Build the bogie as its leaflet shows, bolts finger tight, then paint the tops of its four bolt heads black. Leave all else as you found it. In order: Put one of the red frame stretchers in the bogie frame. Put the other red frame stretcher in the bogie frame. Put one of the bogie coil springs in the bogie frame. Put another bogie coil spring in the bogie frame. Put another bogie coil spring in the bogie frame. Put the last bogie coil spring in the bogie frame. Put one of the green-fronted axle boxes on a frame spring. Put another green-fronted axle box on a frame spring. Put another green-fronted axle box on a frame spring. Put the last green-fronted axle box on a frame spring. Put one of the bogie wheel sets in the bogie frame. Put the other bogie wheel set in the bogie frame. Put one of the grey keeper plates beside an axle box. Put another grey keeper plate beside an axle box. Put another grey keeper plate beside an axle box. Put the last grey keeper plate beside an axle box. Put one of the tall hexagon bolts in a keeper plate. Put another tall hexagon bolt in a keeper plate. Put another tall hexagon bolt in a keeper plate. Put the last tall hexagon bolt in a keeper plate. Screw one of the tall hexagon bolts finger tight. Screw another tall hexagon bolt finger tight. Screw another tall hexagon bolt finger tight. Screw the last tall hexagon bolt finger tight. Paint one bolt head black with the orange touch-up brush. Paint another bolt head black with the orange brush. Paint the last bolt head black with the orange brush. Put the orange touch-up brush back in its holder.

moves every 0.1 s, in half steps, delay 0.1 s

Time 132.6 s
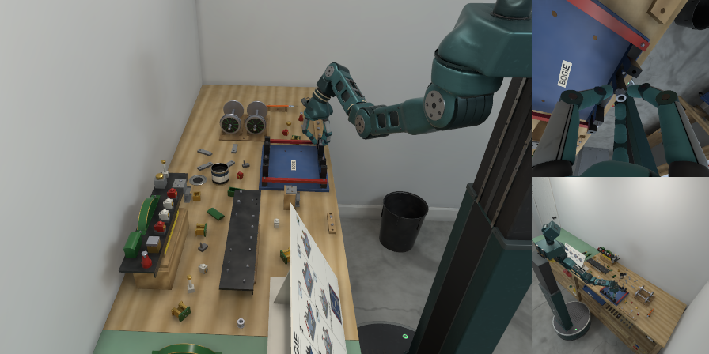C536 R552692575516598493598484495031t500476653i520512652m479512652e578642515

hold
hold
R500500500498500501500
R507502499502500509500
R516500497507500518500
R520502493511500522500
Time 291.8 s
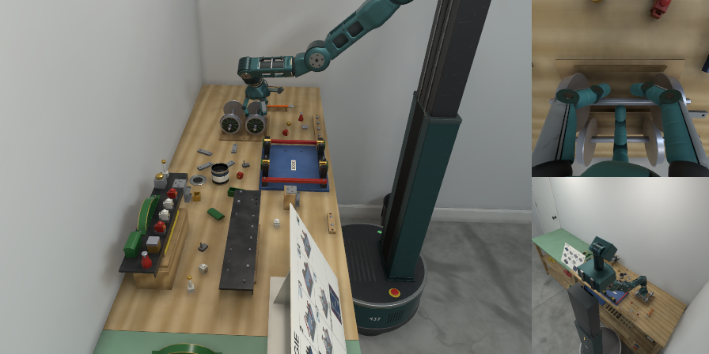C536 R495702638500600500446500416036t500474653i523513652m477513653e548628610

Rt500503500i498499500m503499500
Rt500505500i496498500m504497500
Rt500505500i496498500m505497500
Rt500505500i496497500m505497500
Rt500505500i496497500m505497500
Rt500505500i496497500m505497500
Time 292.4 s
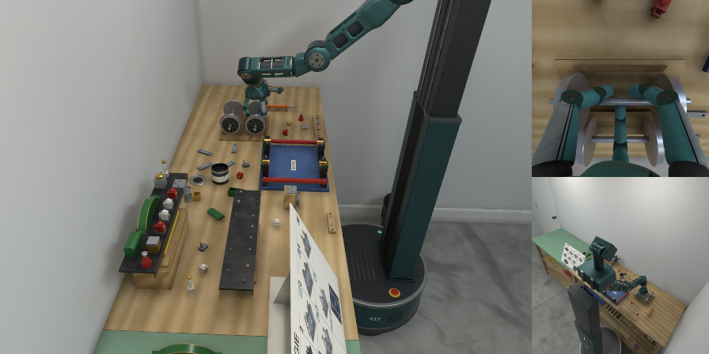C536 R495702638500600500445500416025t500479653i519511653m482510653e548628610

Rt500505500i495497500m505497500
Rt500505500i495497500m501500499
Rt500505500i495497500m500500499
Rt500506500i495497500
Rt500506499i495497499
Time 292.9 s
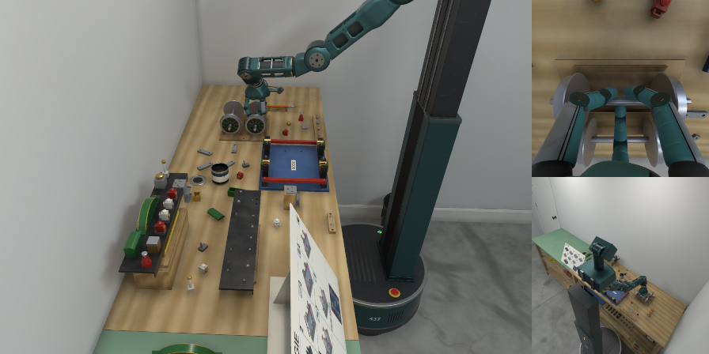C536 R495702638500600500445500416013t500487653i512507653m484509653e548628610

Rt500506499i494497499
Rt500506499i494497499
hold
Rt500505497i494496496m508495496
Rt500509494i488493492m514492493
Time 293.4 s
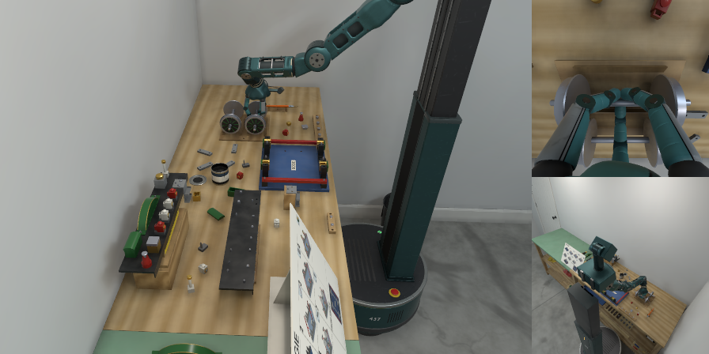C536 R495702638500600500445500416008t500492653i508504654m483510653e548628610

Rt500513492i484491488m519489490
Rt500509495i489494493m513492493
hold
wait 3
R498494500
hold
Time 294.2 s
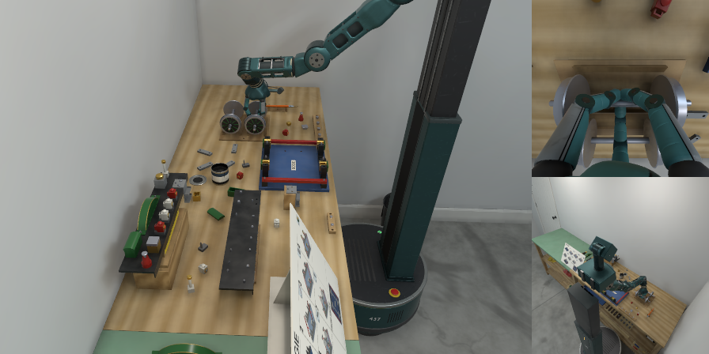C536 R495702638500600500445500416005t500493652i506504652m485509653e548628610

hold
R500494500t500509495i488493492m514492493
Rt500511494i487492491m516491491
Rt500512493i485491489m518490490
R500488500
R500480500
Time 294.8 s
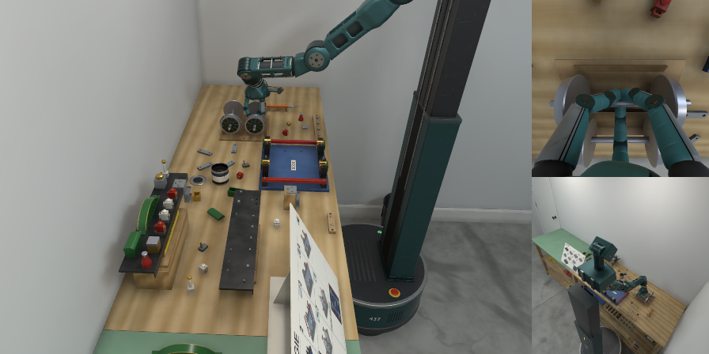C536 R495702638500600500446500416005t500493652i506504652m485509653e548628610

R500472500
R500468500
R502456498502500504500
R504450498502498508500
R502444498504500512500
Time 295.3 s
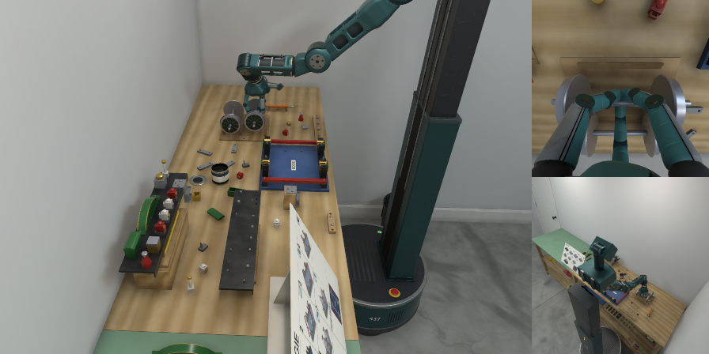C536 R495696638499600501446500416005t500493652i506503652m484509653e551631609

R504442500504500514500
R502436498506498514500
R506440494504496512500
R512450480504486512500
R524460464506476510500
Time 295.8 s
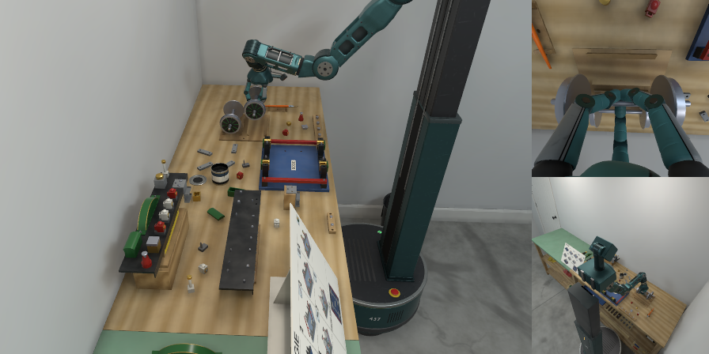C536 R495684637490599504447498415005t500493652i506503652m484509653e556635607

R537474446506462504500
R543484436504454498500
R545490430504448494500
R543492430504448494500
R541492434502448494500
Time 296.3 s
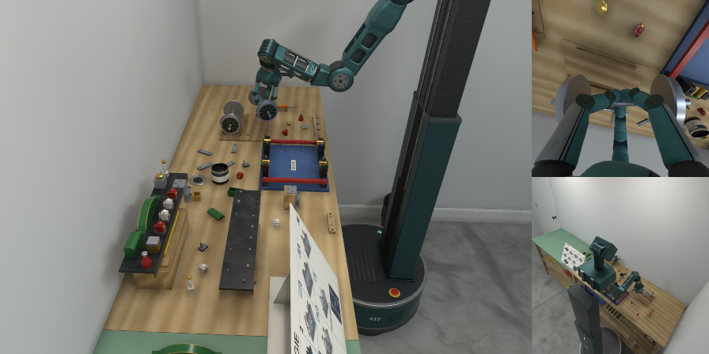C536 R504680622488599503482501402005t500493652i506503652m484509653e572645599

R541492434502448494500
R541490436502448496500
R543492436502446496500
R541492436500446496500
R541492438500448496500
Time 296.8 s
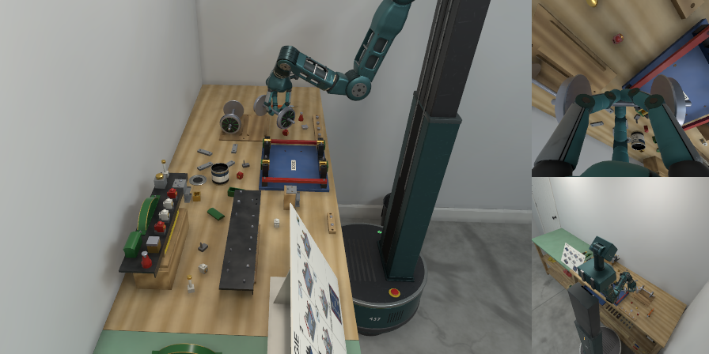C536 R513680607492600501524503403005t500493652i506503652m484509653e583649595

R539492440500448496500
R539494442502448496500
R537492440500448496500
R537494442500450496500
R532502448500452496500
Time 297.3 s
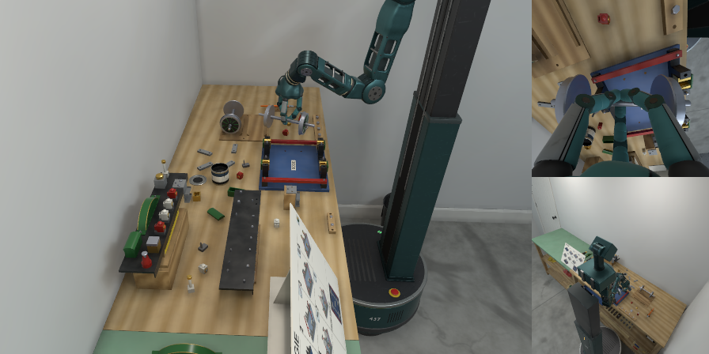C536 R524680590497600500569503427005t500493652i506503652m484509653e596651594

R530514456500458496500
R518524474498474496500
R508528492
R500518500498500498500
hold
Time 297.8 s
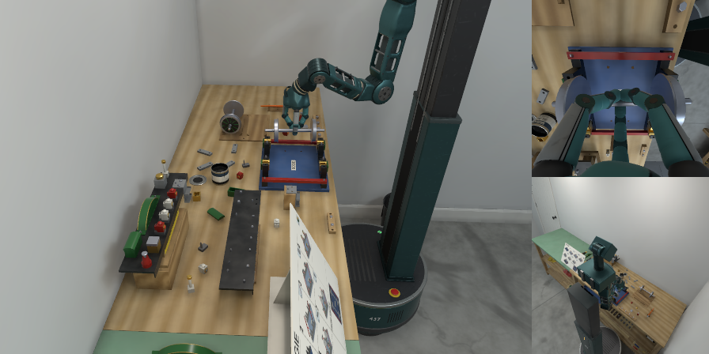C536 R529687583500600500584500446005t500493652i506503652m484509654e602652596

hold
hold
hold
hold
R502494502
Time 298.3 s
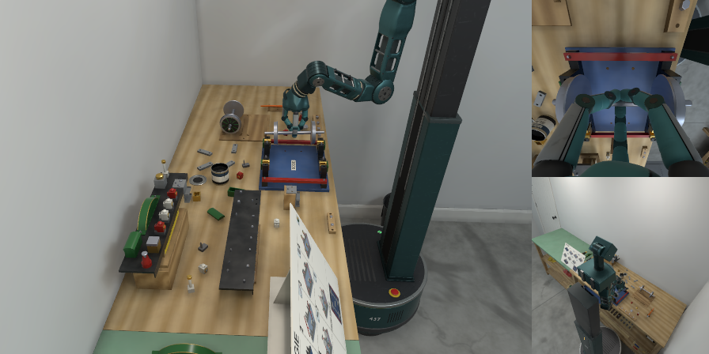C536 R529687583500600500584500446005t500493652i506503652m484509654e601652595

R504494502
hold
hold
hold
R502502500
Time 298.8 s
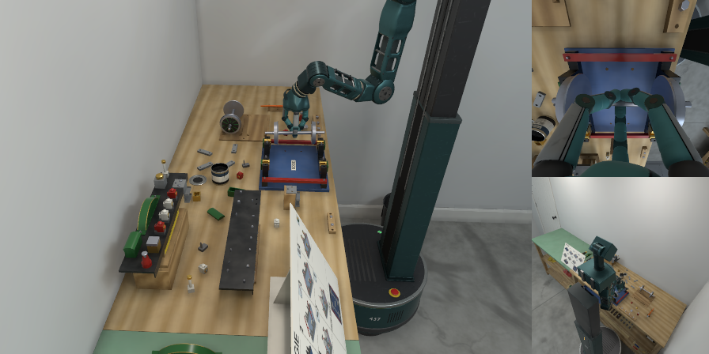C536 R529688583500600500584500446005t500493652i506503652m484509654e602652596

R500514500500502502500
R502520502500504500500
R500518500498504500500
R502508500
R502498500
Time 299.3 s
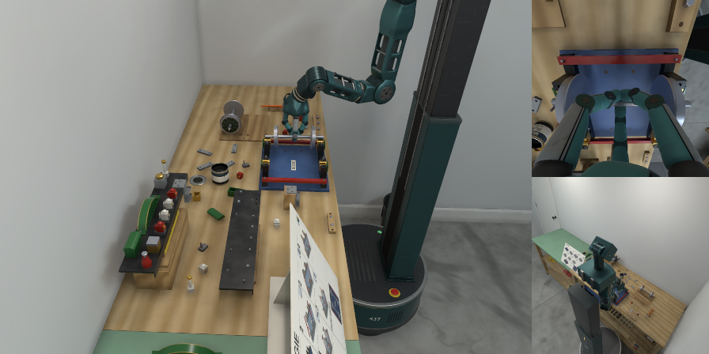C536 R529692583500600500583500444005t500493652i506503652m484509654e603652596

R502492502500500502500
hold
R502492500
hold
R500492500
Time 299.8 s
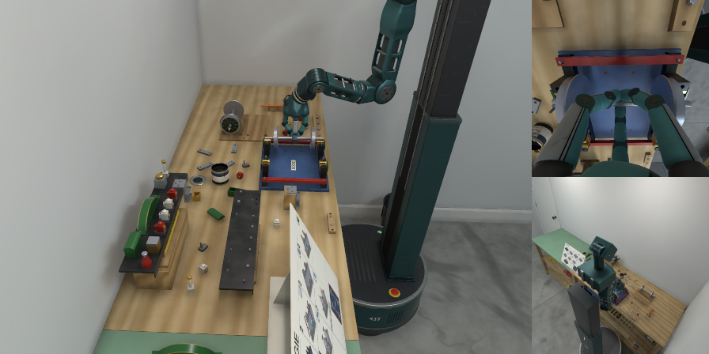C536 R529693583500600500583500444005t500493652i506503652m484509654e603652596

R500494500500498500500
R500500500
R500506500
R502510500
R502512500498500500500
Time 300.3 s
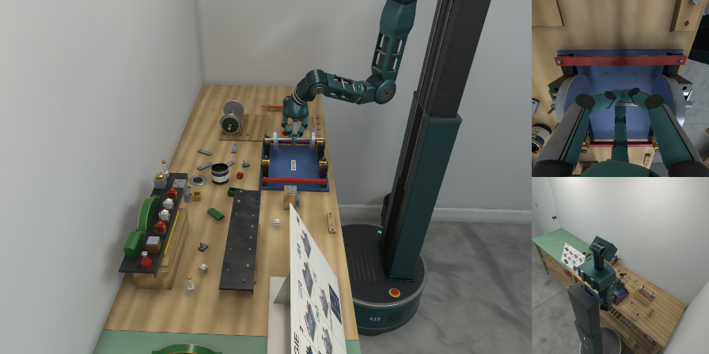C536 R528695583500600501583500445005t500493652i506503652m484509654e603652596

R502508500
R500502500
R502498502
hold
R502492500
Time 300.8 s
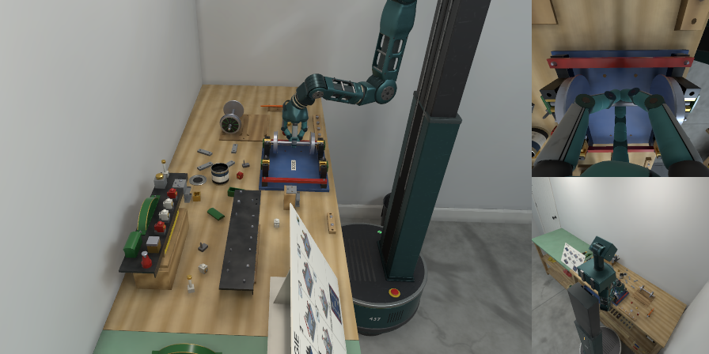C536 R529698583500600500583500445005t500493652i506503652m484509654e604652597

hold
R500498500i486492490
Rt500504496i493496494m513493492
R502498500t500490500i506504499m502499497
Rt500482501i516509501m494503499
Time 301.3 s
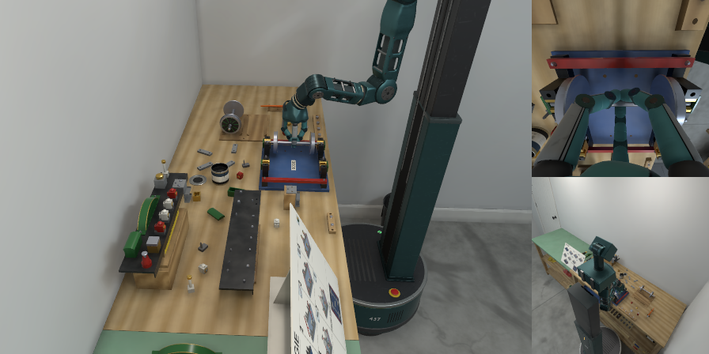C536 R529698583500600500583500445006t500493651i506504651m484509653e604652597

Rt500481502i517510502m493504500
Rt500488501i514508502m493504500
Rt500496500i506503500m497502500
Ri501501500
R500498500
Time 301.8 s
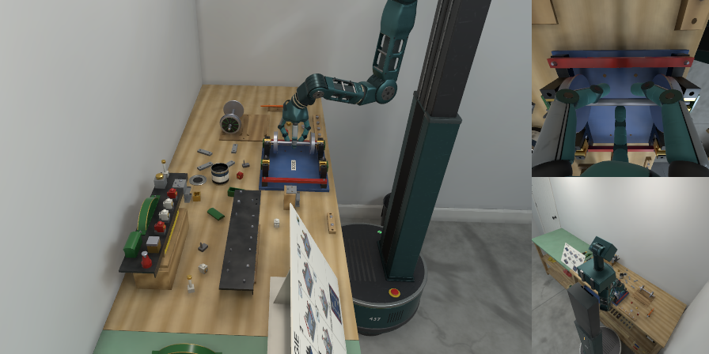C536 R529698583500600500583500445038t500473653i524514653m477514653e604652597

R500490500
R500478500
R500462500
R500446500
R500438500
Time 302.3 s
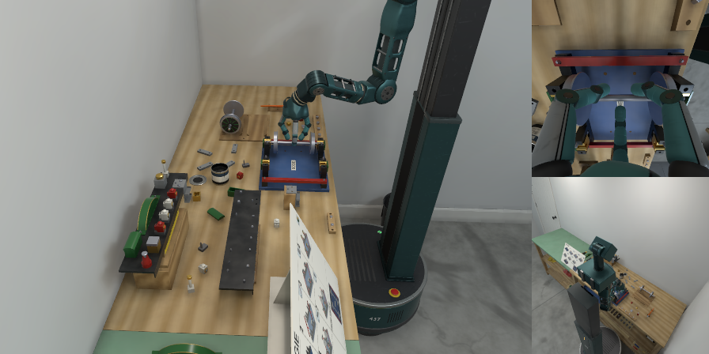C536 R529694583500600500583500445037t500473652i523513653m477514652e603652596

R500440500
R500460500
hold
hold
hold
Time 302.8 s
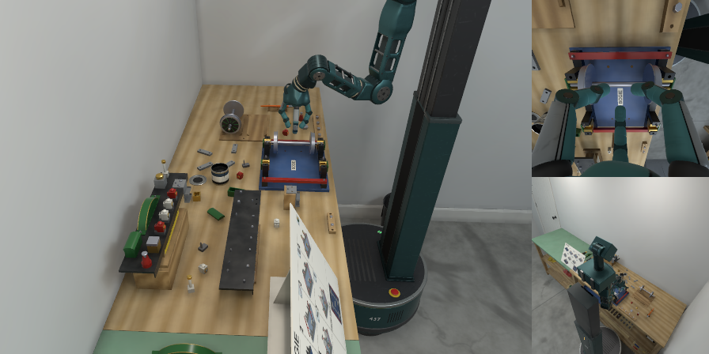C536 R529683583500600500583500445037t500473652i523513653m477514652e600652595

hold
hold
R498502500
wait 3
R496486504500512508500
R492474508498526514500
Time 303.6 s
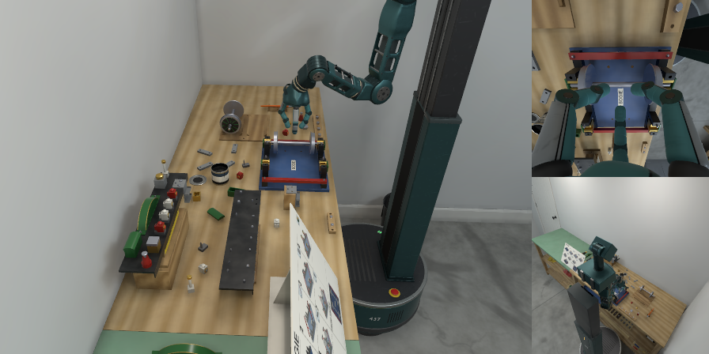C536 R528683583500600500583500445037t500473652i523513653m477514652e600652595

R486478516492550522500
R480490522488570528500
R478498528484580532500
R476500528482580532500
R474502528476580532500
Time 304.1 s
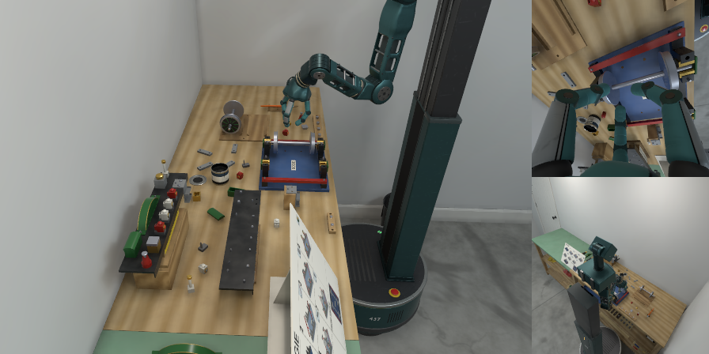C536 R524679587479598497549508413037t500473652i523513653m477514652e600652595

R474502528472580532500
R474502528468578532500
R474500526466578532500
R474500528462576532500
R474500528458572532500
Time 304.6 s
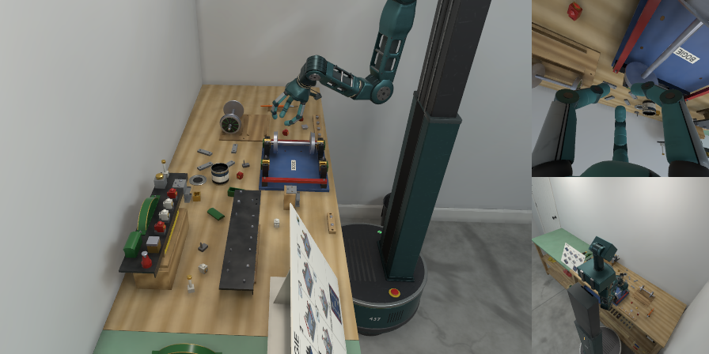C536 R517679594451587498482487403037t500473652i523513653m477514652e601652596

R474502528454570532500
R472502528450570530500
R470500530446568525500
R468500530444566523500
R468500530442566515500
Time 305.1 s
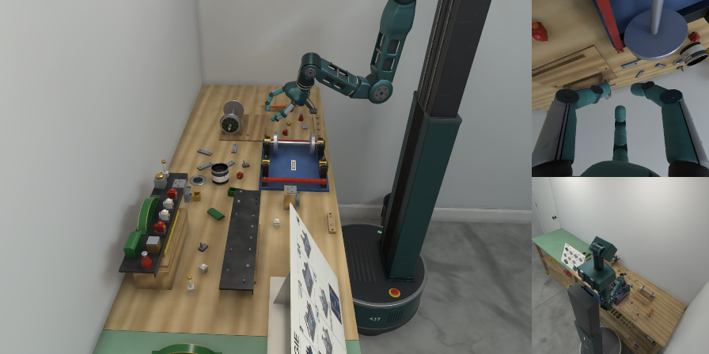C536 R509679602430571503440443444037t500473652i523513653m477514652e600652597

R468500532438564509500
R468498532438564507500
R468498532438564505500
R468498530438564501500
R466498530438564495500
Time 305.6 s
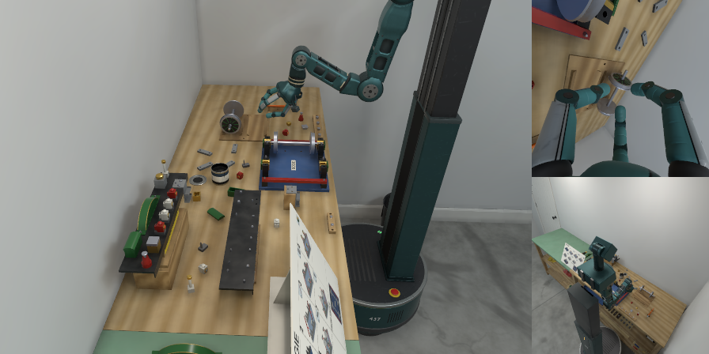C536 R500679611426567510437427526037t500473652i523513653m477514652e591651600

R468498530440564489500
R466498530440566485500
R466498530442568485500
R468498530446570483500
R470498530450572484500
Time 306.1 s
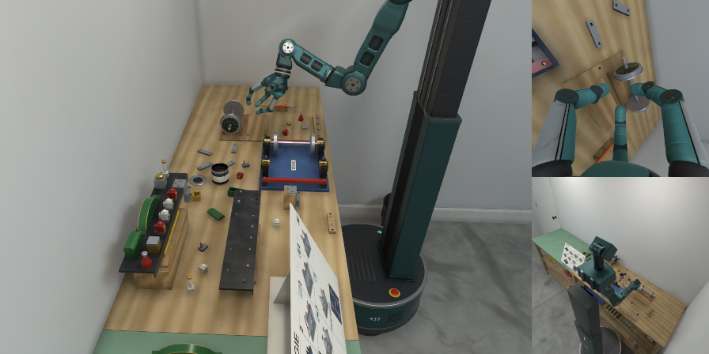C536 R492679618440579511467463587037t500473652i523513653m477514652e579647608

R468498530452574484500
R468498530454576484500
R468498532458578484500
R468498530462580484500
R468500530464582484500
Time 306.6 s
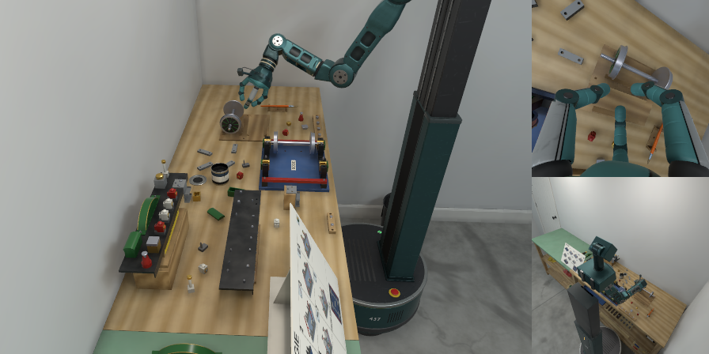C536 R484679626461591510529502596037t500473652i523513653m477514652e570642613

R468500530468582482500
R468498530470582482500
R466498530474584482500
R466500530478584480500
R466500530482586480500
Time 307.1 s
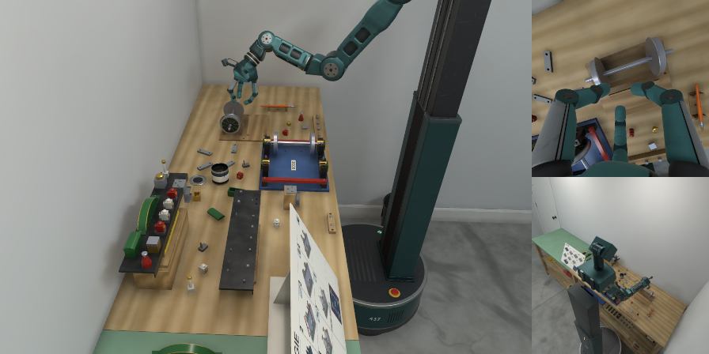C536 R476679634482598505586513549037t500473652i523513653m477514652e560636616

R468502528486582480500
R476514520490564482500
R484524512494540486500
R494520506498520494500
hold
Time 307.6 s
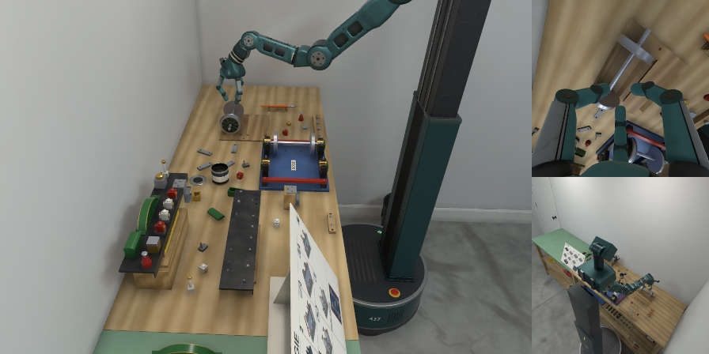C536 R470682639500600500600500496037t500473652i523513653m477514652e550628617

hold
R502500498
hold
hold
R500502500
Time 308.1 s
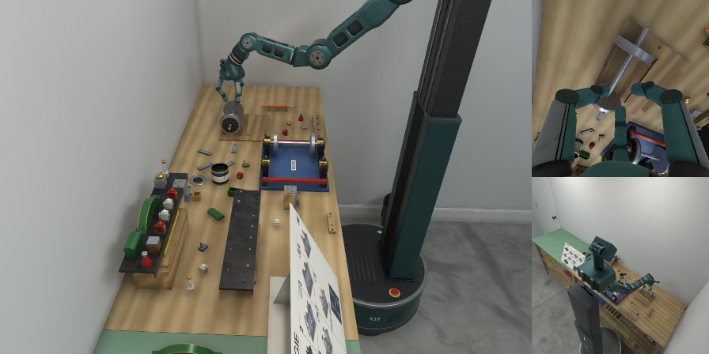C536 R470683639499600500600501494037t500473652i523513653m477514652e551628617

R500502500
hold
hold
R500522500500500498500
R500546498
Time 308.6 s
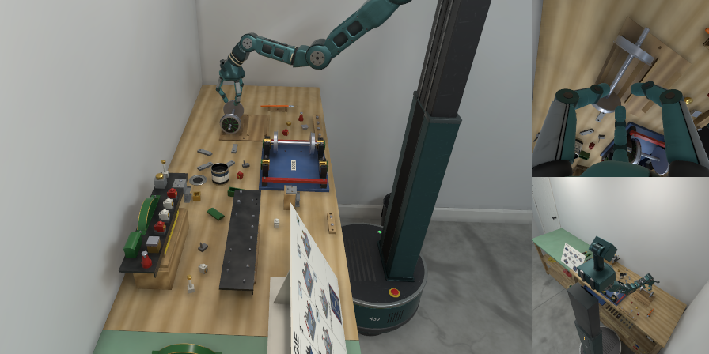C536 R470683639499600500600501495037t500473652i523513653m477514652e551629617

R500560498
R498556498
R500546500
R500534500
R500528500
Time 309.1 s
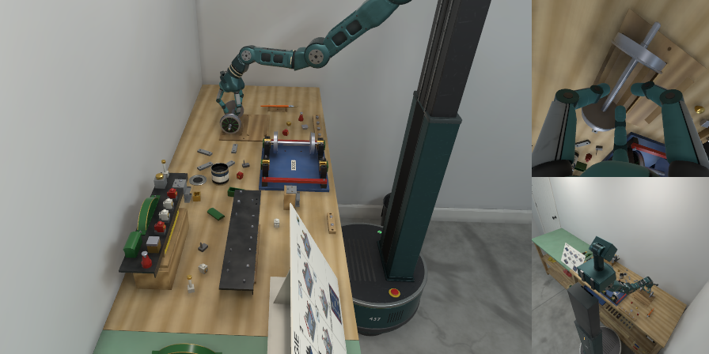C536 R470696639501600500600499495037t500473652i523513653m477514652e549627617

R500526500
R500522500
R500516500
hold
hold
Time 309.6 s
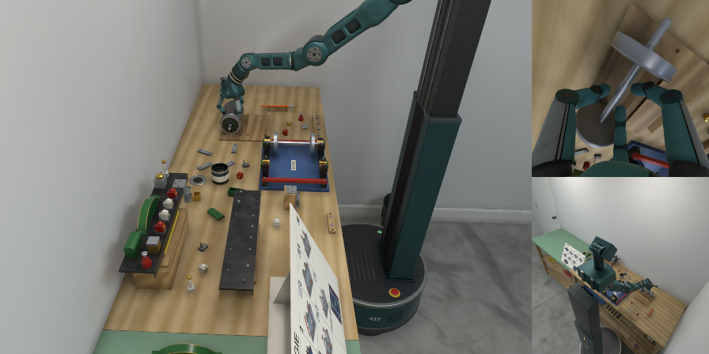C536 R470702639500600500600500495037t500473652i523513653m477514652e548625617

hold
Rt500505500i496497500m504497500
hold
Rt500505500i495497500m504497500
Rt500505500i495497500m505497500
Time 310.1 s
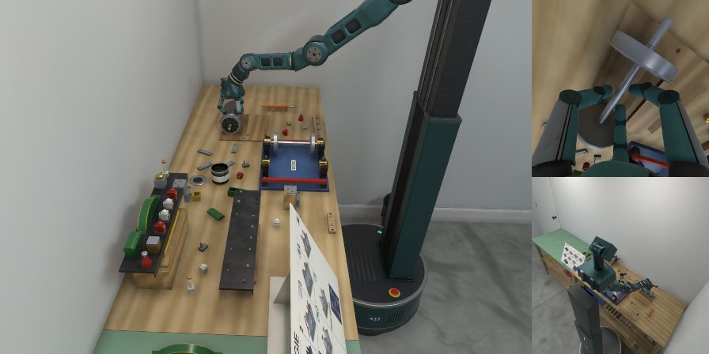C536 R470702639500600500600500495029t500478652i520512653m480512653e548626617

Rt500505500i495497500
Rt500505500i495497500m505497500
Rt500501500i495497500m505497500
Rt500499500i495497500m505497500
Ri495497500m505497500
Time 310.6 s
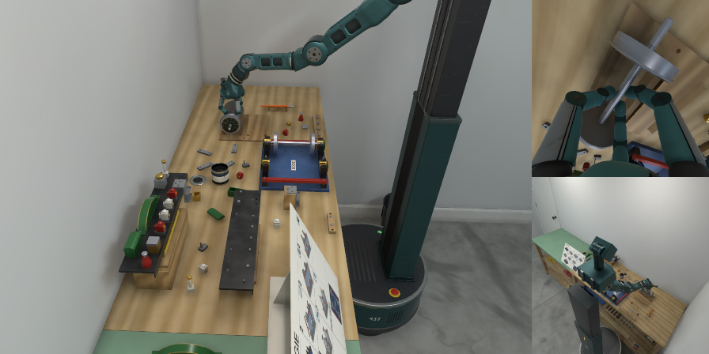C536 R470702639500600500600500495016t500482653i513508653m486508653e548626617

Ri495497500m505497500
Ri494497499m505497499
Ri494496499m506497499
Rm506497499
Rt500506497i493496495m507496496
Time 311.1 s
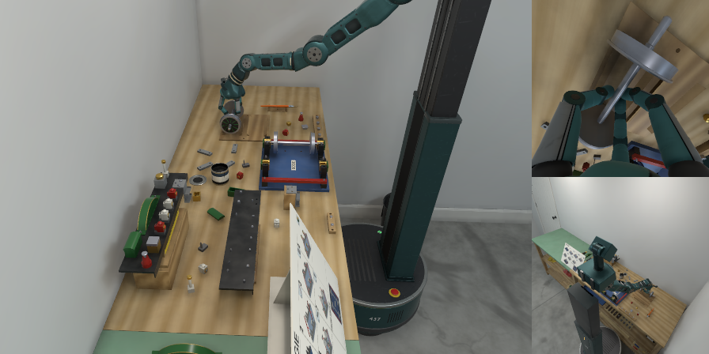C536 R470702639500600500600500495008t500480653i508504654m492505653e548626617

Rt500511495i488493491m512493492
Rt500515493i483490488m516491488
Ri484491489
hold
hold
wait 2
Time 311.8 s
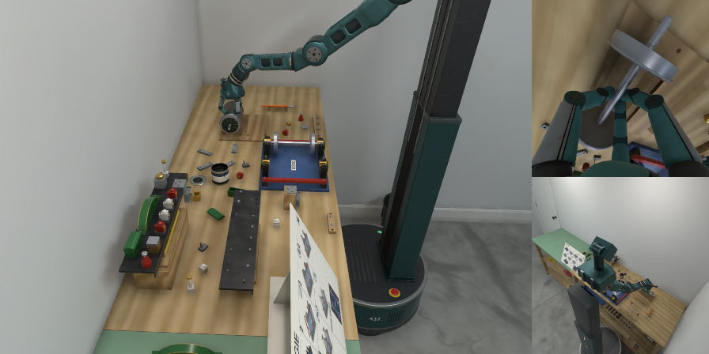C536 R470702639500600500600500495004t500483652i506503652m494503652e548626617

hold
R498492500
hold
hold
R500492500
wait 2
R500486502
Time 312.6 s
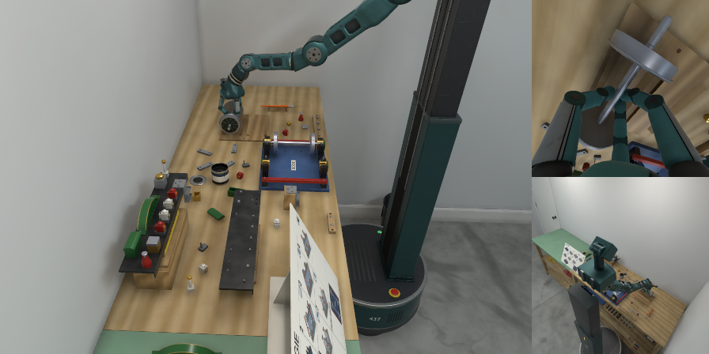C536 R470702639501600500600499495004t500482652i506503652m494503652e548626617

R500480502
R500472500
R500468500
R502448498500498500500
R504430496
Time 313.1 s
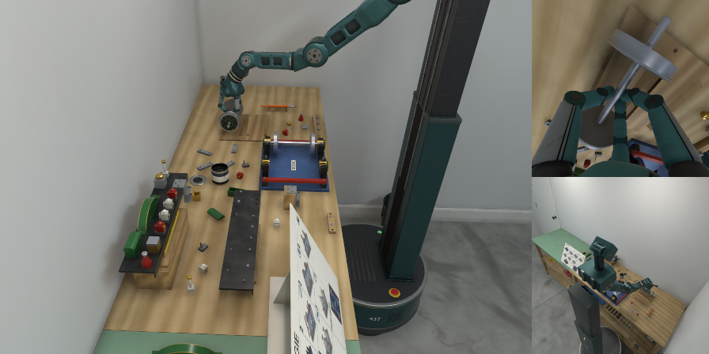C536 R470698639501600500600499495005t500481653i506503652m494503652e549627617

R508414484500494502500
R518410470498488502500
R530412454500482502500
R539420440500476502500
R547440426500472500500
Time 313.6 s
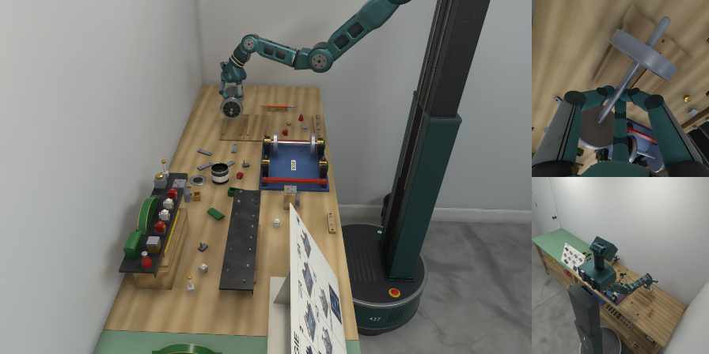C536 R473681634500600500600500502005t500481653i506503652m494503652e553632614

R549454422500468500500
R553468418500466500500
R553476418498464500500
R553484416498462500500
R553488416498462500500
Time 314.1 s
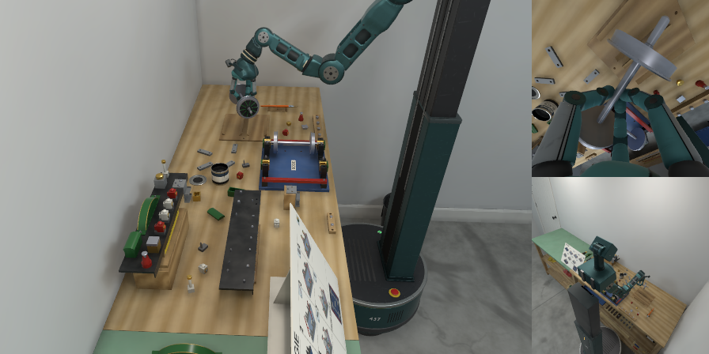C536 R487672612501600500594499533005t500481653i506503652m494503652e564640605

R555490415500460500500
R555490417500460500500
R555490417498458502500
R555492419498458500500
R555492417498458500500
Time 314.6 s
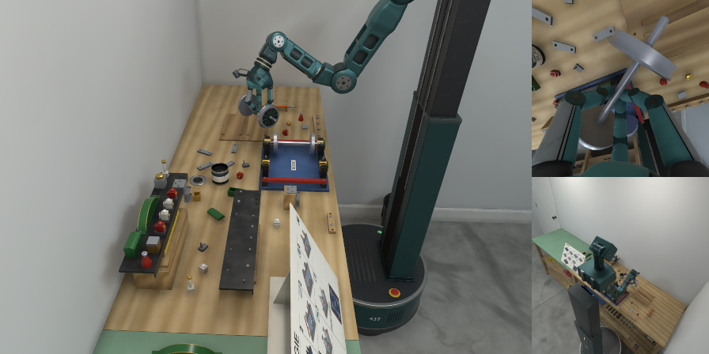C536 R500672591500600501577499564005t500481653i506503652m494503652e573645599

R553492416498456500500
R553492416498456500500
R555492417498454500500
R555490417498454500500
R555492419498452500500
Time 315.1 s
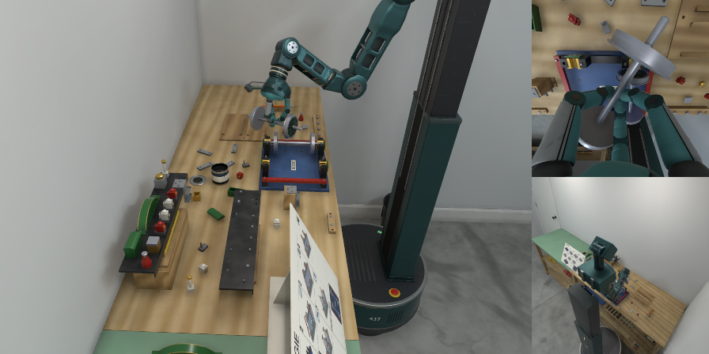C536 R512672571500600501550499587005t500481653i506503652m494503652e578647594

R553496418498452500500
R553502420498452500500
R545524434498460500500
R532552454498472500500
R518562476498486498500
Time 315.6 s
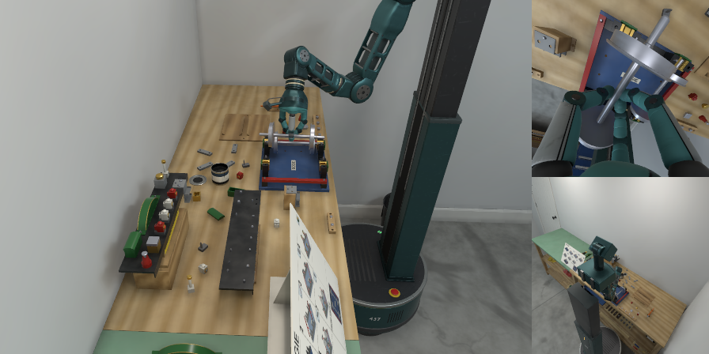C536 R525675551500600501511499599005t500481653i506503652m494503652e582648588

R508550492
R500526502
R500506504
hold
hold
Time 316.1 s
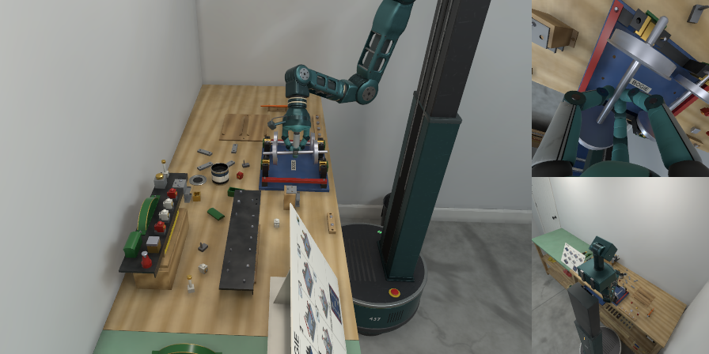C536 R527687548501600501505499600005t500481653i506503652m494503652e586649589

R502500500
R502508500
R502512502
R500512502
R500512500498502502500
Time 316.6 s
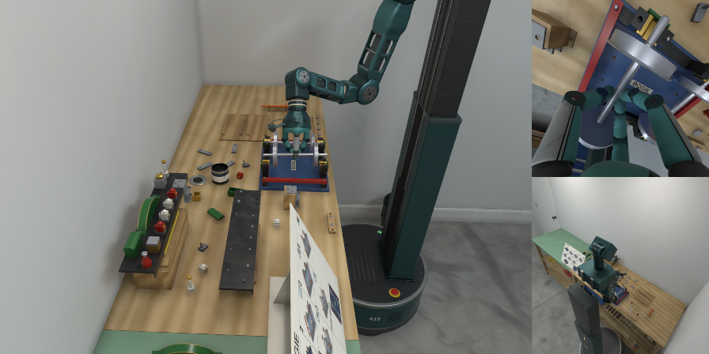C536 R527690548501600500505499600005t500481653i506503652m494503652e587649589

R502510500
R502502500
R500496502500500500500
hold
hold
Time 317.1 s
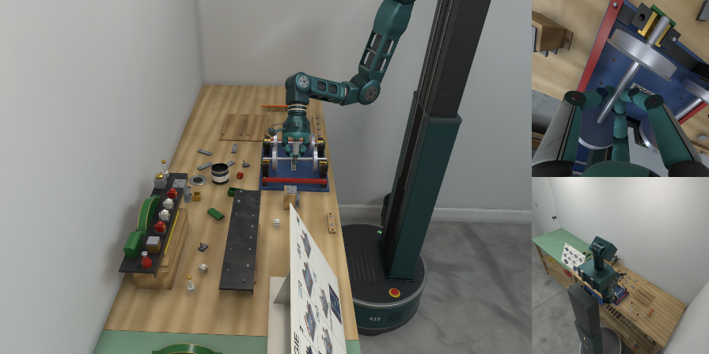C536 R527693548501600500506500600005t500481653i506503652m494503652e587650590

R502490500
hold
R502496500
R502504500
R502510502498502500500
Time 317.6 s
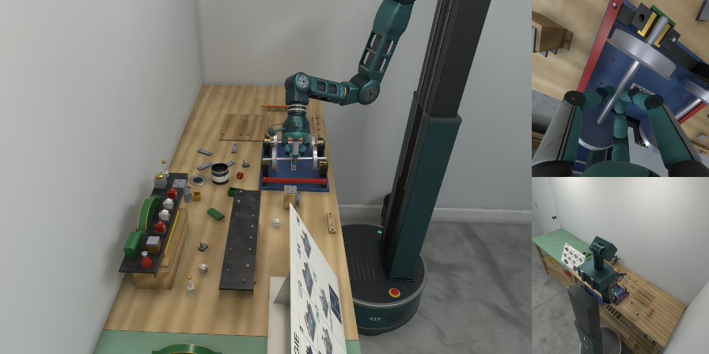C536 R527694548501600500506500600005t500481653i506503652m494503652e587650590

R502512500
R502510502
R502506500
R502500500
hold
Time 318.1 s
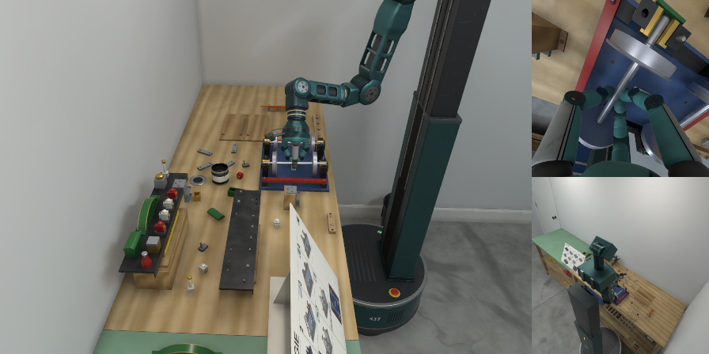C536 R527698548501600500507500600005t500481653i506503652m494503652e588650590

hold
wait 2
R502492502
R504494502
hold
hold
